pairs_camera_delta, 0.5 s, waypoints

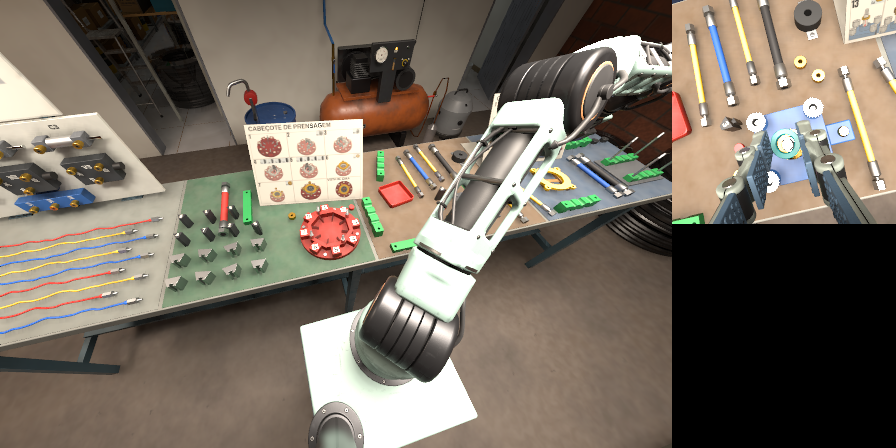R 564 -230 687, -10 18 98, 97 -19 14, 26. Base. Camera 705, 0 -58 -82

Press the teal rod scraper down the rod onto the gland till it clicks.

position x=+0 y=+14 z=+19 rotation rx=-0.1 ry=+0.1 rz=+0.0 grip=-11 | base forward=+0 left=+0 turn_left=+0.0
